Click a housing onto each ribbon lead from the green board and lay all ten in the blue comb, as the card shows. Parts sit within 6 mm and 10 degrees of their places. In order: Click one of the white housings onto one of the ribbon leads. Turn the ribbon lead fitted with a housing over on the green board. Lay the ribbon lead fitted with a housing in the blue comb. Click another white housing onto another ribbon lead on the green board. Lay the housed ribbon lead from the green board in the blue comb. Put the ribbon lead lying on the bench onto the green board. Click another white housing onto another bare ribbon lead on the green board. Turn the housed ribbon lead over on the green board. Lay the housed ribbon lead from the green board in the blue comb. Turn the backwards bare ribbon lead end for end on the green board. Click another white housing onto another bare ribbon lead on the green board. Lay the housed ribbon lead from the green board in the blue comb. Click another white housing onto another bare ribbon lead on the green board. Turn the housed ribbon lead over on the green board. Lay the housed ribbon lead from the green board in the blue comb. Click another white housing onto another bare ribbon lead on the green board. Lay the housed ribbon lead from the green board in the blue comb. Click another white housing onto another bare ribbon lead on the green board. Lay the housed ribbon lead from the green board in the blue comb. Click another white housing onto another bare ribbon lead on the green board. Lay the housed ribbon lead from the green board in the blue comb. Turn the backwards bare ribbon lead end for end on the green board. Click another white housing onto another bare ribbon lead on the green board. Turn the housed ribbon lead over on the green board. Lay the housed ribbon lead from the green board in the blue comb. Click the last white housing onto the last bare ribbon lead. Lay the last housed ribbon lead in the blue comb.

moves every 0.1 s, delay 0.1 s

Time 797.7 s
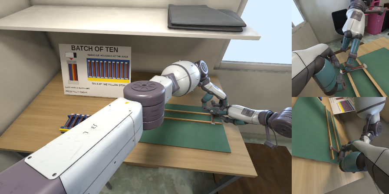C544 R603646357512590542423482561000t545596617i542636650m508550580e666551231 L587652372500594466401505515010t524463634i526421635m509446593e494572317 E500546

R500494501i500502499
R501491500i499499500
R501487500
R502484499i499498501 Lt501500500
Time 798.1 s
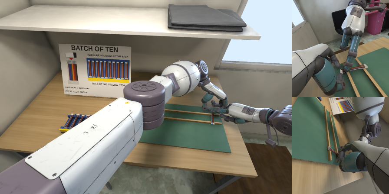C544 R604642358513590541423483562000t545596617i541636649m508550580e666549230 L588652372500594466401505515009t524463634i526421635m509446593e494572317 E500546

R506485498
R513482496500499500500
R524475491
R525474489500498500500
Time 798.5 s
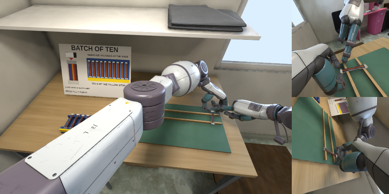C544 R609634355513590542422483561000t545596617i541636650m508550580e667543225 L588652372500594466401505515009t524463634i526421635m509446593e495572316 E500546

R515484493
hold
hold
hold
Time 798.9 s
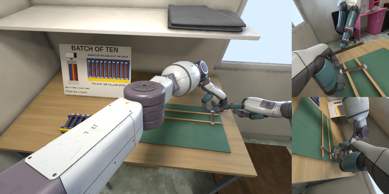C544 R613630354512590542422483560000t545596617i541636650m508550580e668539222 L588652372500594466401505515009t524463634i526421635m509446593e495572317 E500546

hold
hold
R501501499
R501501499
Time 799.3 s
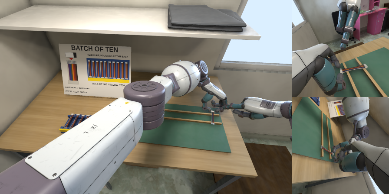C544 R613630354512590542422483560000t545596617i541636650m508550580e668539222 L588652372500594466401505515009t524463634i526421635m509446593e495572317 E500546

hold
hold
hold
R514486492 L500500499500502500500
R529473484500499500500 L499500498500503500500
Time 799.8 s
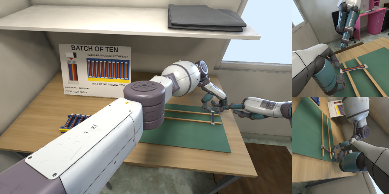C544 R613630353512590542422483560000t545596617i541636650m508550580e668537221 L587652372500594466401505515009t524463634i526421635m509446593e496572316 E500546

R538465479501498500500 L500499497500503500500
R534469479500498501500e499476468 L499499498501502501500
R526477485500498501500 L500499499e503499499
R517485491 L499500500500501500500e498500502
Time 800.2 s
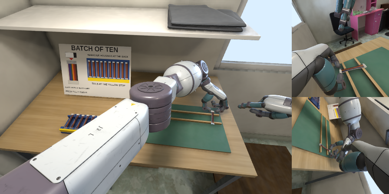C544 R627617346511590543420482558000t545596617i541636650m508550580e668527209 L587652372498594467402505518009t524463634i526421635m509446593e499571315 E500546

R508495496 L499502500
hold
hold
hold
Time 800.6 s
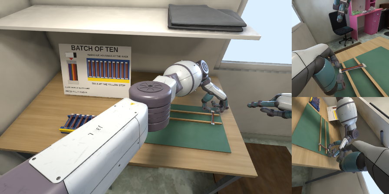C544 R630614344510590543420482557000t545596617i541636650m508550580e667526206 L587652371498594466402505519009t524463634i526421635m509446593e498571315 E500546

hold
hold
L500500499500501500500t500497500i500504500
Lt500495500i500505500
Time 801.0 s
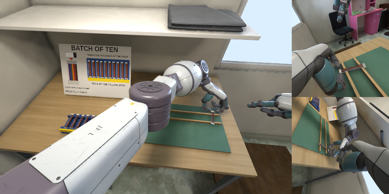C544 R630614344510590543420482557000t545596617i541636650m508550580e667526206 L587652371498594466402505520008t525462634i526421635m509446593e499571315 E500546

Li500505500
L499500500t500497500i501505500
Lt500501499i500501499
Lt500499498i501503498m500500498
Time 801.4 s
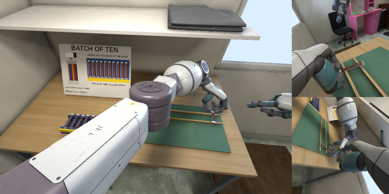C544 R630614344510590543420482557000t545596617i541636650m508550580e667526206 L587652371498594466402505520002t525459634i527426636m509446593e498571315 E500546

Lt500496498i500504498m500501496
Lt500496498
Lt500494498i501505498m500500496
Li501506498m500500496
